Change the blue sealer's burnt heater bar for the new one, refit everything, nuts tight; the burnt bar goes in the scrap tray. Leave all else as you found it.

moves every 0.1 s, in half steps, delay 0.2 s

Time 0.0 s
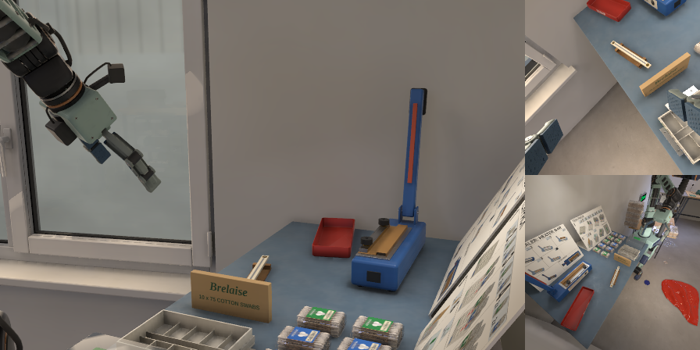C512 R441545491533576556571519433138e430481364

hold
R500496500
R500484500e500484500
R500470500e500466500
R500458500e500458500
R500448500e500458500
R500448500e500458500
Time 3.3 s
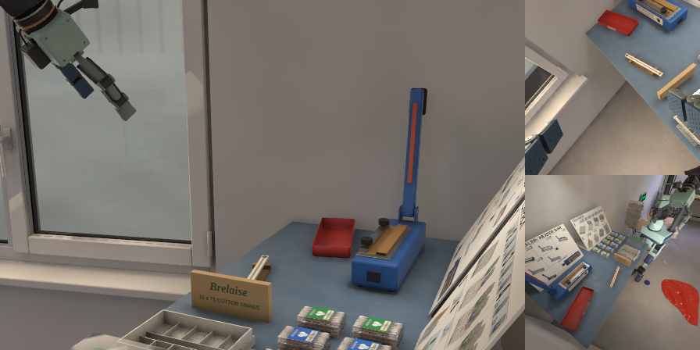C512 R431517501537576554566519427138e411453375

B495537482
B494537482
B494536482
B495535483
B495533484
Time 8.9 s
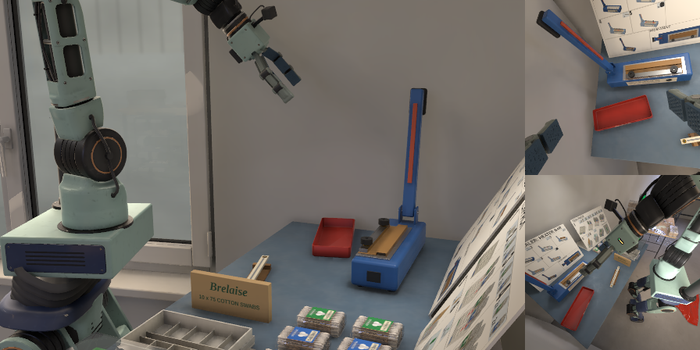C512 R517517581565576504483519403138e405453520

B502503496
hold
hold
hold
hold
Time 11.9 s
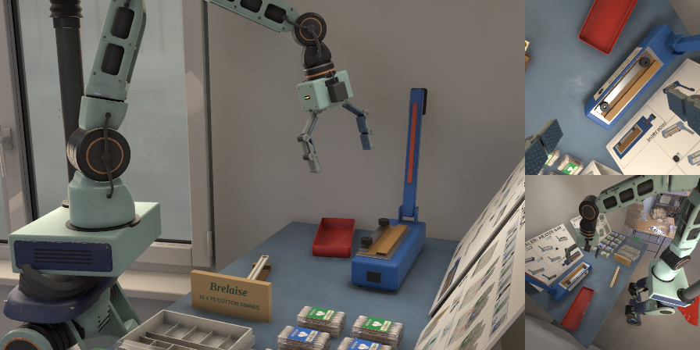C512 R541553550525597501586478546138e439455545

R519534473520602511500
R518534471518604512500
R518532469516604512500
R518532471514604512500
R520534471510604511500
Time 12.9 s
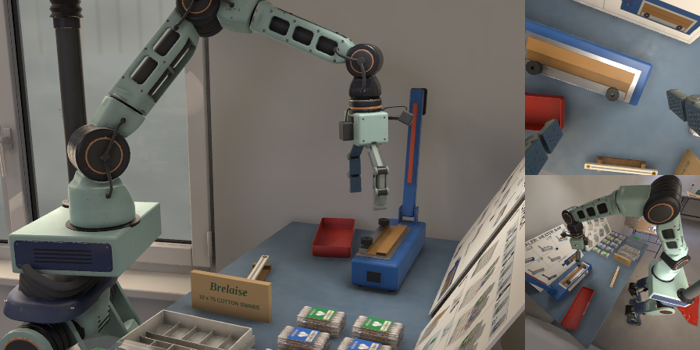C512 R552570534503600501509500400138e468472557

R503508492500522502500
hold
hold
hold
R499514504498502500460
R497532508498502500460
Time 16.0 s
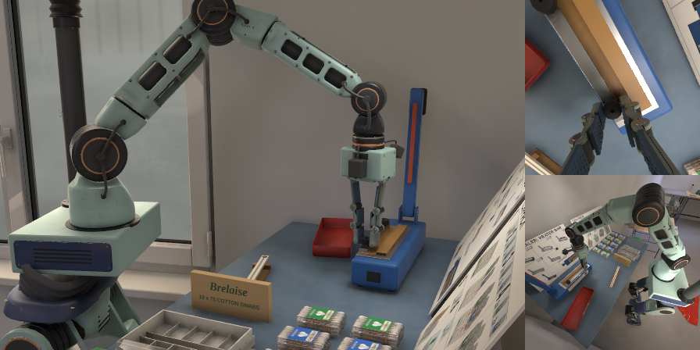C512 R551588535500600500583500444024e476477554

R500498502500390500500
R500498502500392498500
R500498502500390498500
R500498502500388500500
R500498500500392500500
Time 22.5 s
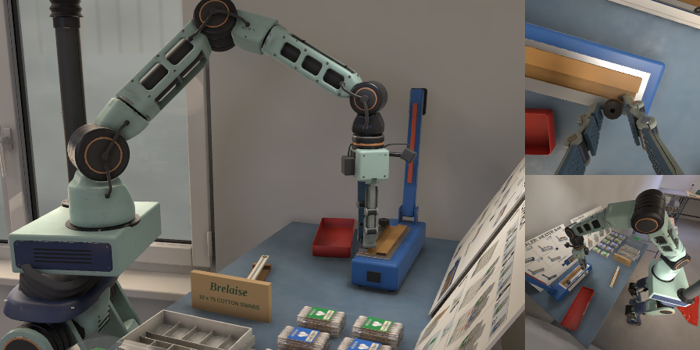C512 R552588535500600500502500400033e476479560

R500500500500514500500
hold
hold
R500500502500500500500
hold
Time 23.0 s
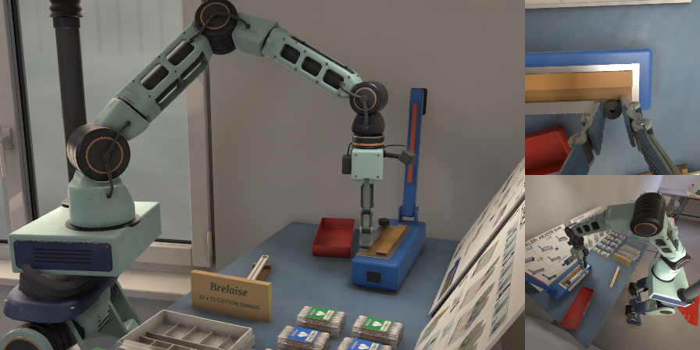C512 R551588535500600499480499402024e476481563

hold
R500500502500454500500
R500500502500408500500
R500500502500392500500
R500500502500388500500
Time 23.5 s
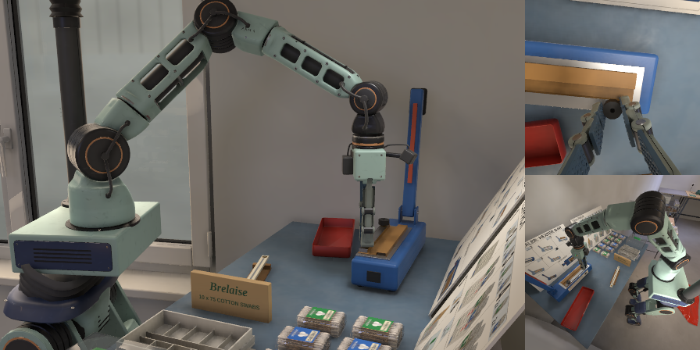C512 R551588535500600499503499400024e476480562

R500498502500390500500
R500498502500390500500
R500498502500390500500
R500498502500390500500
R500498502500388500500
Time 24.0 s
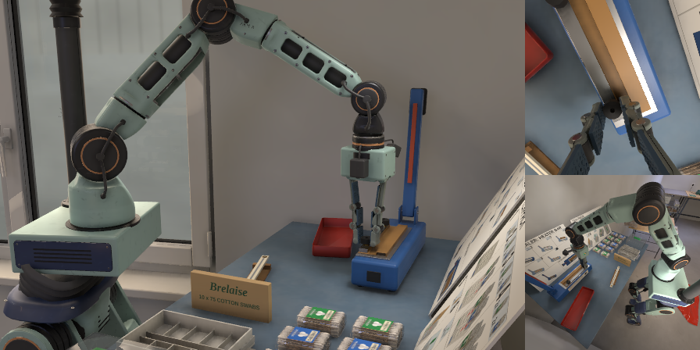C512 R551588535500600500587500451024e475476553

R500498502500390500500
R500498502500390500500
R500498502500392500500
R500498502500390500500
R500498502500392500500
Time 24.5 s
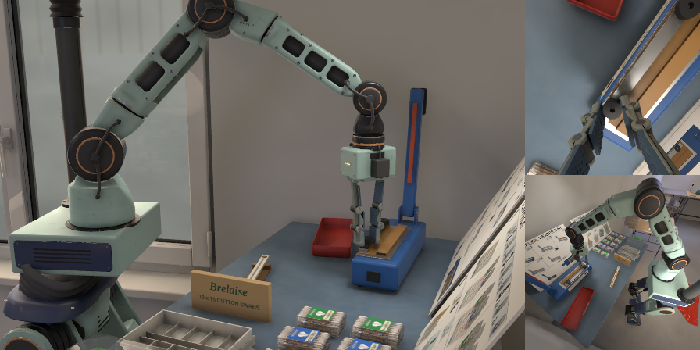C512 R551588535500600500585500552024e475474544

R500498502500390500500
R500498502500390500500
R500498502498390500500
R500498500498392500500
R500498500498390500500
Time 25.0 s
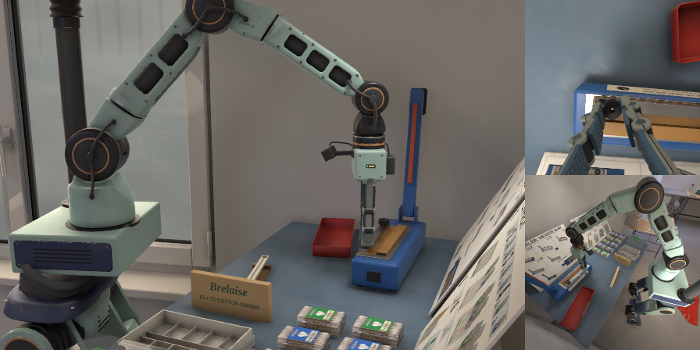C512 R551588535500600501498499600024e475474536

R500498500498390500500
R500498500498392500500
R500498500498392500500
R500498500498392500500
R500498500500390500500
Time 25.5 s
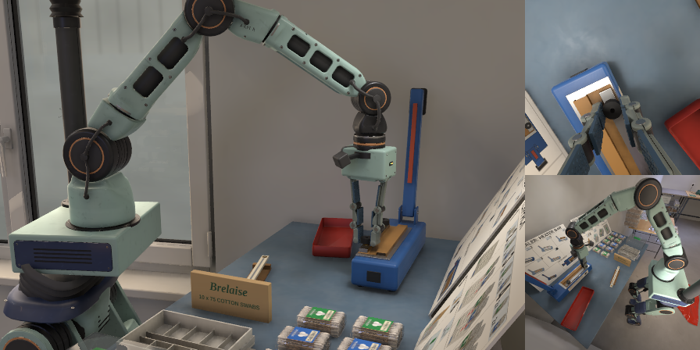C512 R551588535499600500413499549024e475474528

R500498500500390500500
R500498500500392500500
R500498500500390500500
R500498500500390500500
R500498500498390500500
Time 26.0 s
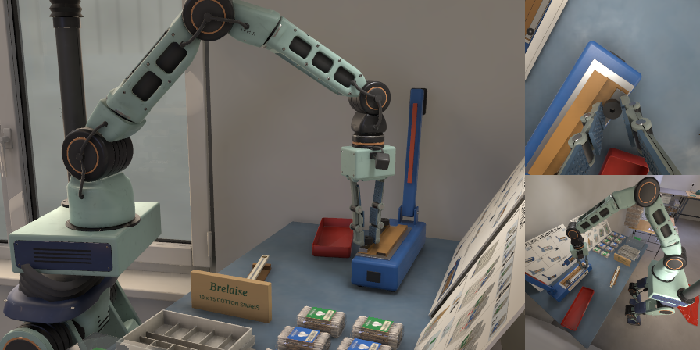C512 R551588536500600500414499449024e475476521

R500498500498396500500
R500498500498412500500
R500498500498434500500
R502498500498466500500
R502498500498488500500
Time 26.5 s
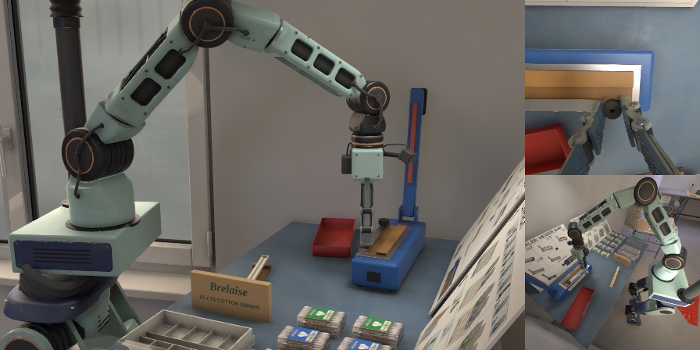C512 R551588536501600500490500401024e475478512

hold
hold
R500498500498500500510
R500498500498500500509
hold
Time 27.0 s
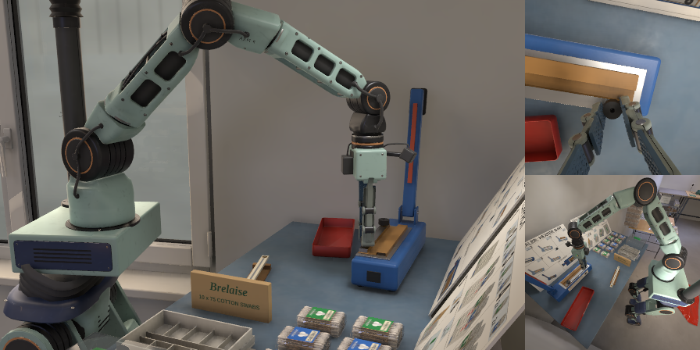C512 R551588536500600500500500400024e475479511

R500500500500502500500
R500500500500526500500
R500500500500570500500
R500502500502598500500
R500502500502608500500
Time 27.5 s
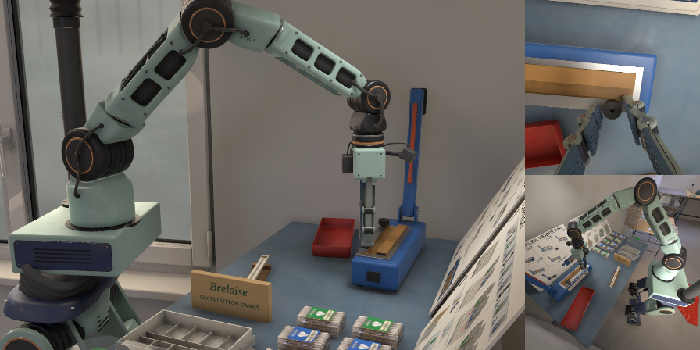C512 R551587536500600499485499401033e475478512

R500500500500608500500
R500498500500608500500
R500500500500608500500
R500500500500610500500
R500500500500610500500
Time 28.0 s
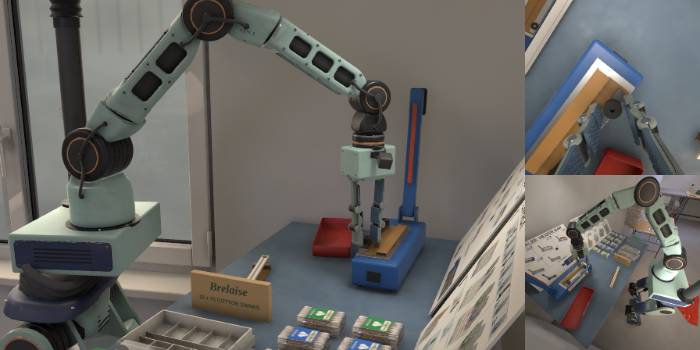C512 R551587535500600500408499462033e475476520

R500500500502608498500
R500500500502608498500
R498500500500610500500
R500500500500608500500
R500500500502608500500
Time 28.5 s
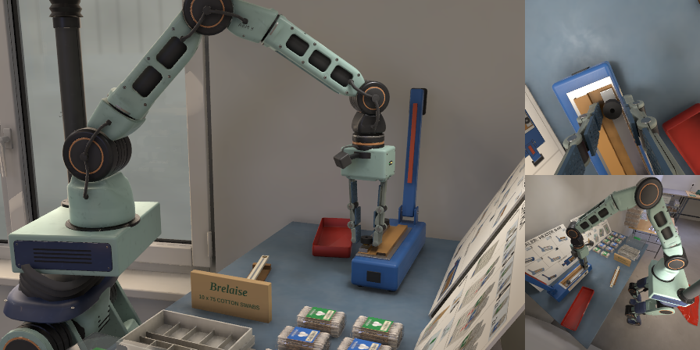C512 R551587535500600500421500561033e475474528

R500498500502608500500
R500500500500610500500
R500500500500608500500
R500500500502608500500
R500500500502608500500
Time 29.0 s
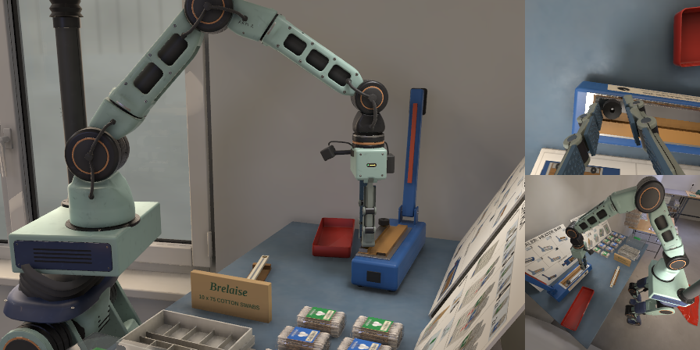C512 R551587535500600500513500599033e475473536

R500502500500608500500
R500502500500608500500
R500500500502608500500
R500500500502610500500
R500500500500608500500
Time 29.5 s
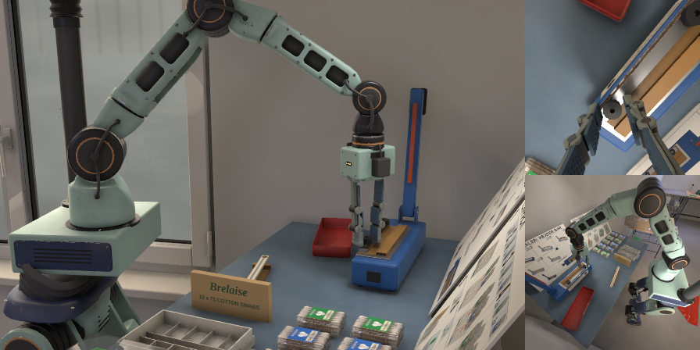C512 R551587535500600500592500539033e475474543

R500500500500608500500e501510538
R498500500500610500500
R500500502500608500500
R500500500500610500500
R500502500502608500500
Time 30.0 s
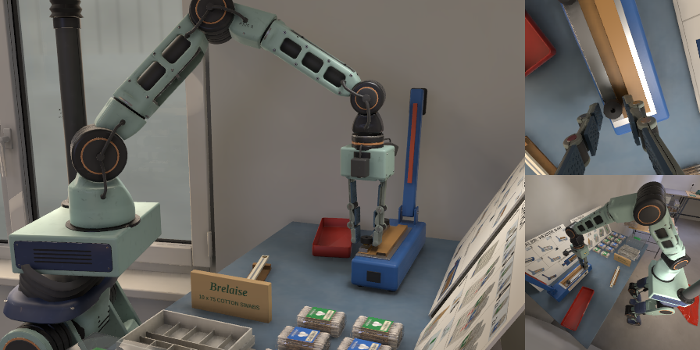C512 R551587535501600500580499440033e475476553

R500502500502610500500
R500500500500596500500
R500500500500572500500
R500500500500546500480
R500502498500524502500
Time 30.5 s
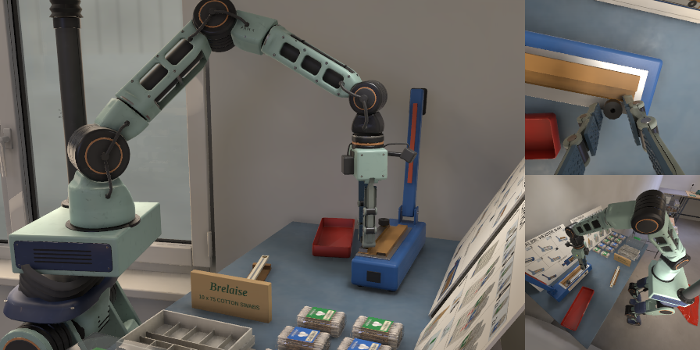C512 R552587535501600500497500400033e476479561

R500500500500510500500
hold
R500500500500500500500
hold
hold
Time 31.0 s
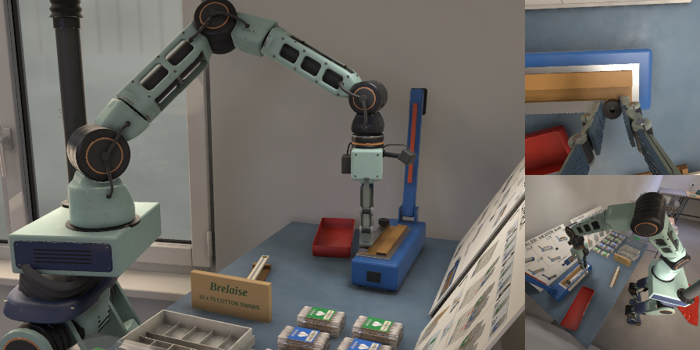C512 R551587535501600500479500402024e476480563

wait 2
R500500500500454500500
R500500500498408500500
R500500500498392500500
R500500500498392500500
R500500500500390500500
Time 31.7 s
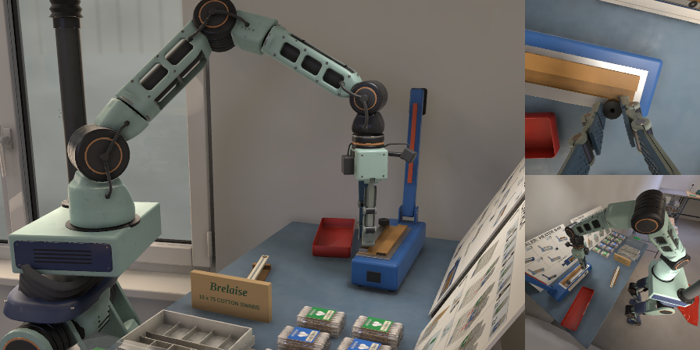C512 R551587535500600500514500401024e476479560

R500500502500392500500
R500498502500392498500
R500498502500390498500
R500498502500392500500
R500498502500390500500
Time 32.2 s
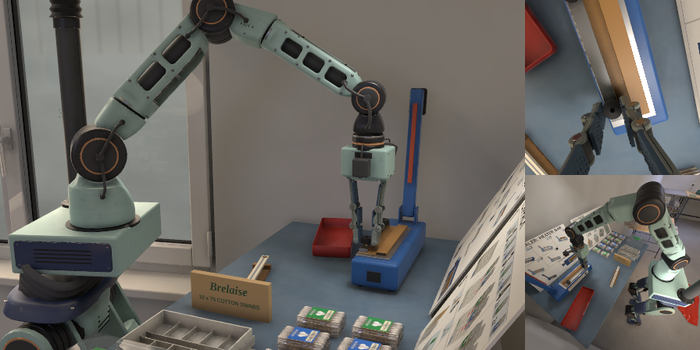C512 R551587535500600500592500462024e475476551

R500498502500390500500
R500498502500390500500
R500498502500392500500
R500498502500392500500
R498498502500392500500
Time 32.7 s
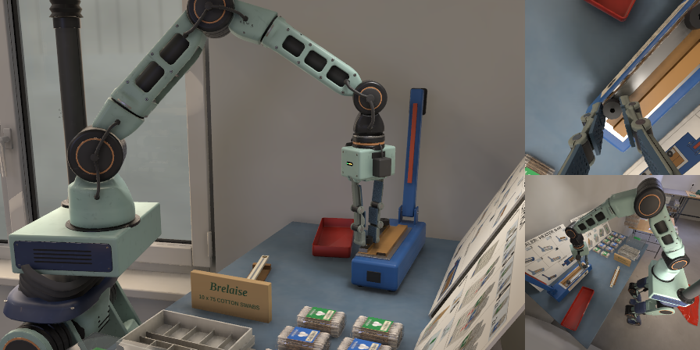C512 R551587535500600500579500561024e475474543

R498498502500392500500
R498498500498390500500
R498498500498390500500
R498498500498390500500
R498498500498390500500
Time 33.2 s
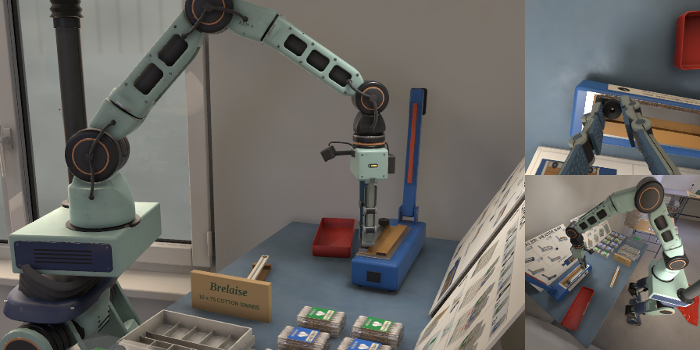C512 R551587535500600501488499599024e475474535

R498498500498390500500
R498498500498392500500
R498498500498392500500
R500498500498392500500
R500498500500390500500
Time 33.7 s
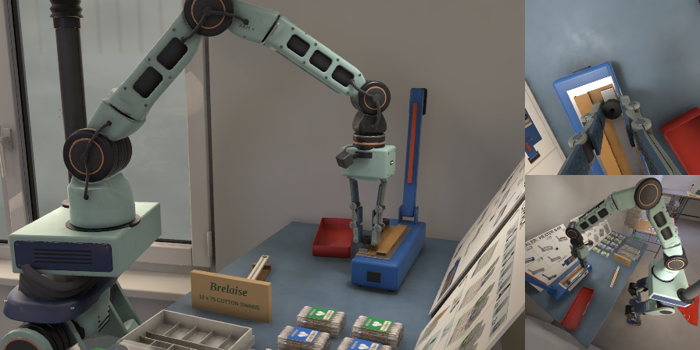C512 R551587536499600500408499539024e475474527

R500498500500390500500
R500498500500392500500
R500498500500390500500
R500498500498390500500
R500498500498394500500
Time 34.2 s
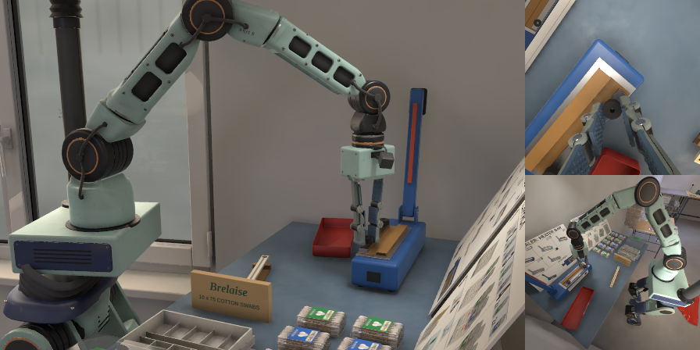C512 R551587536500600500420500441024e475476519

R500498500498414500500
R500498500498434500500
R500498500498462500500
hold
hold
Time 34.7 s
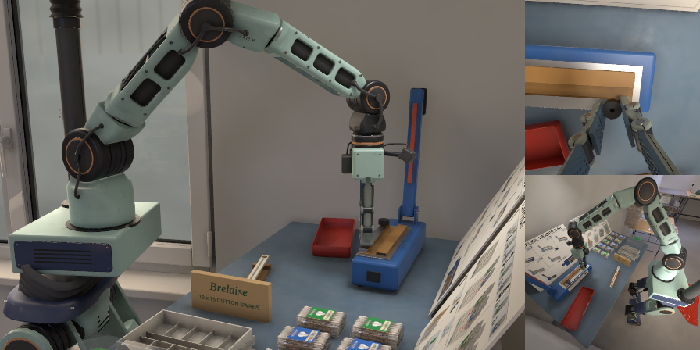C512 R551587536501600500494500400024e475478512

hold
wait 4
R500496500498500500510
R500496500498500500509
hold
hold
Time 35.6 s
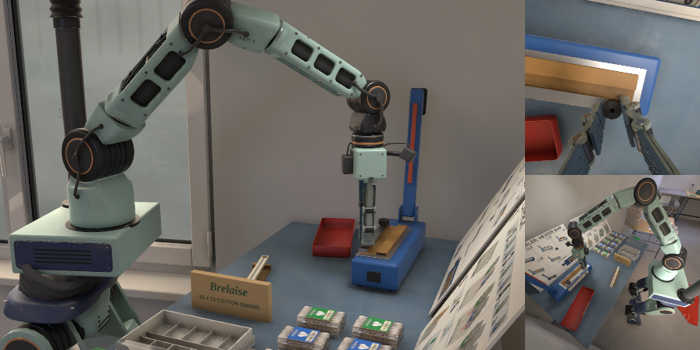C512 R551587536500600500500500400024e475479511

R500502500500524500500
R500502500500570500500
R500500500502600500500
R500500500502608500500
R500500500500610500500
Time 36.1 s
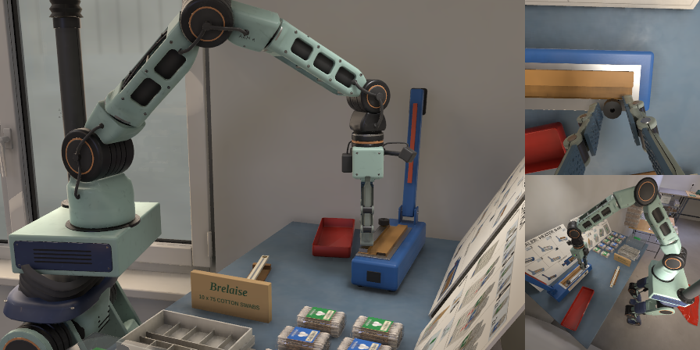C512 R551587536500600499476499403033e475478514

R500500500500608500500
R500500500500608500500
R500498500500610500500
R500500500502610498500
R500500500502608498500
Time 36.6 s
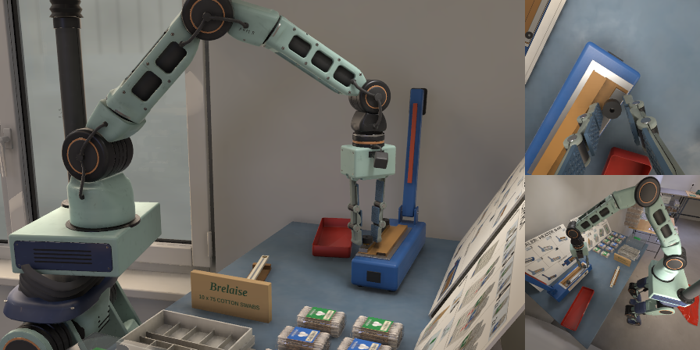C512 R551587535499600500404499472033e475475522

R500500500500608500500
R500500500500606502500
R500500500500608500500
R500500500500610500500
R498500500502610500500
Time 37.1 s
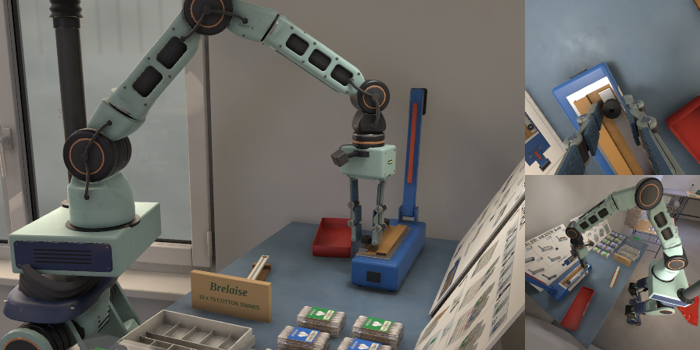C512 R551587536499600500427499568033e475474530

R500500500502610500500
R500500500500610500500
R500500500500608500500
R500500500500608500500
R500500500500608500500
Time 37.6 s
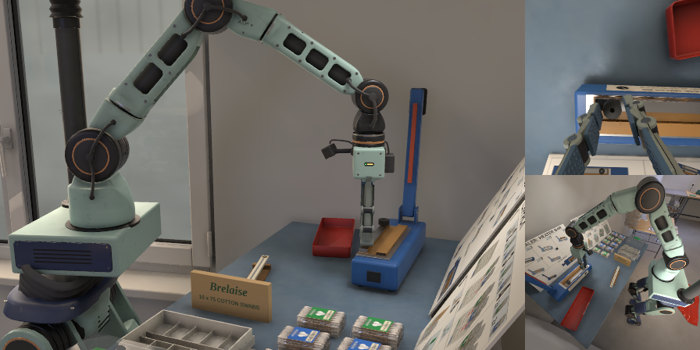C512 R551587535500600501523500597033e474474537

R500502500502608500500
R500502500502610500500
R500500500500610500500
R500498500500606500500
R500500500500608500500
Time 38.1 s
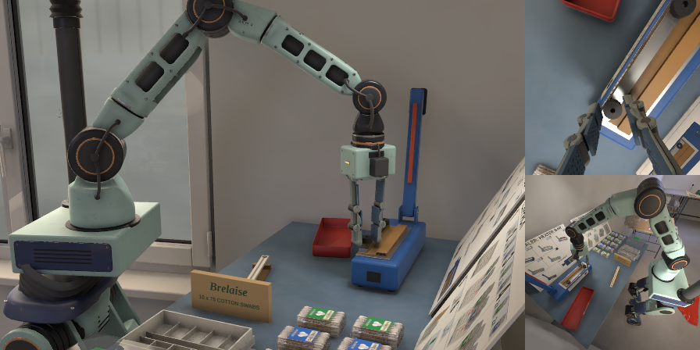C512 R551587535500600501596500529033e475474545

R500502500500610500500e503510540
R500502500500610500500
R500500500500610500500
R500500500500608500500
R500500500500608500500
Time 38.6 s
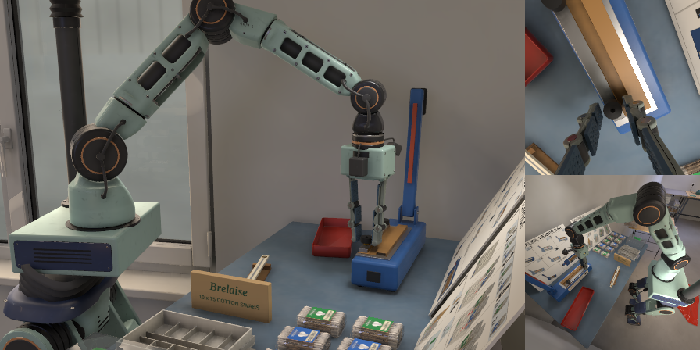C512 R551587535500600500573500432033e475476554

R500500500500596500500
R500500500500574500500
R500500500500548500480
R500502500500524500500
R500500500500510500500
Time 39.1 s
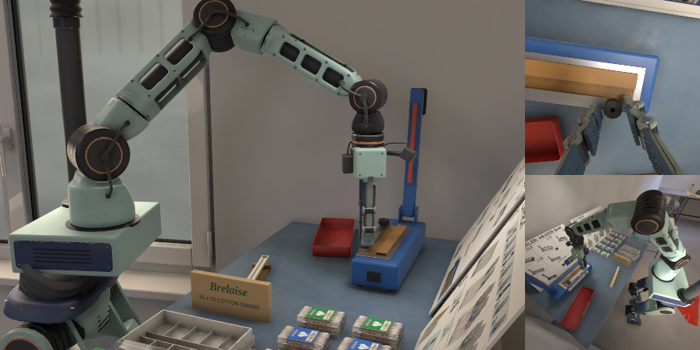C512 R551587535500600500491500400033e476480562

R500500500
hold
hold
hold
hold
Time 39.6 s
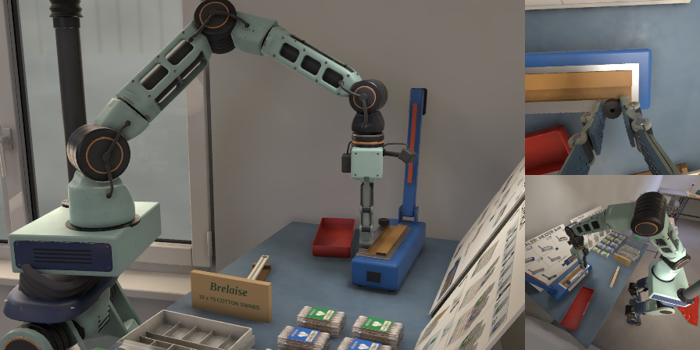C512 R551587535500600500479500402024e476480563

hold
hold
R500502500
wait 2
R500502500500454500500
R500502500500408500500
R500502500500390500500
R500502500500390500500
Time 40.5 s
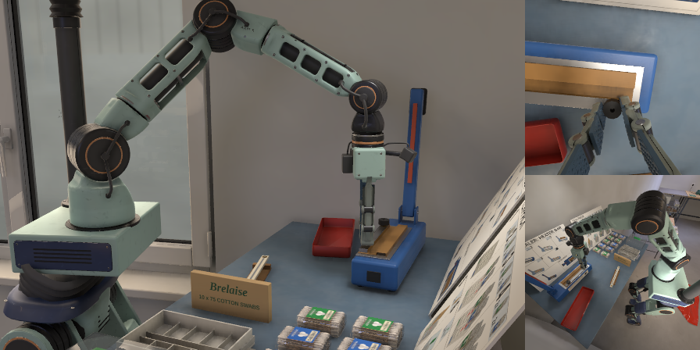C512 R551587535501600500503500400024e476480562

R500502500498390500500
R500502500498392500500
R500502502500392500500
R500500502500392500500
R500500502500388500500
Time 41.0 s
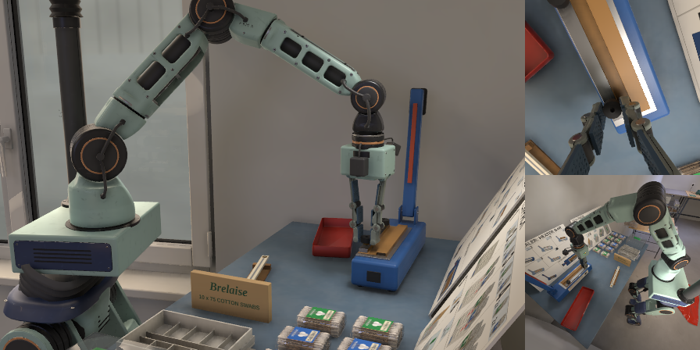C512 R551587535500600500588500452024e475476553

R500500502500392500500
R498500502500390500500
R498500502500392500500
R498500502500392500500
R498500502500390500500
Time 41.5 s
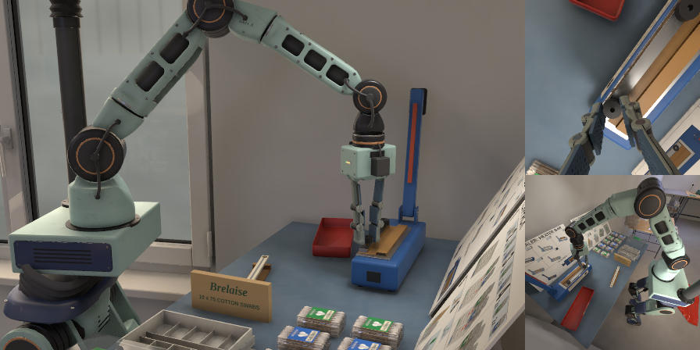C512 R551587535500600500585500552024e475474544

R498500500500390500500
R498500500500392500500
R498500500498392500500
R498500500498392500500
R498500500498390502500
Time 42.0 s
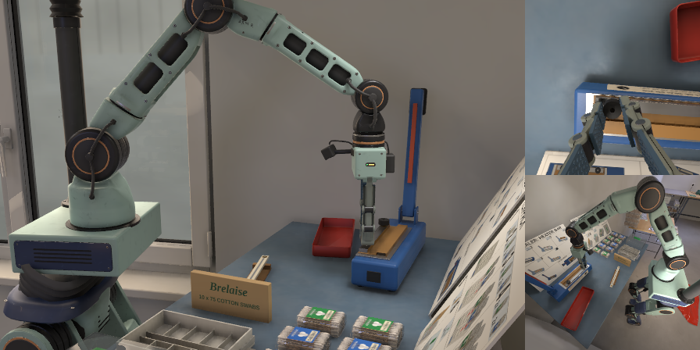C512 R552587535500600501499499600024e474473536

R498500500498390502500
R498500500498390500500
R498500500498390500500
R498500500498390500500
R498500500498392500500
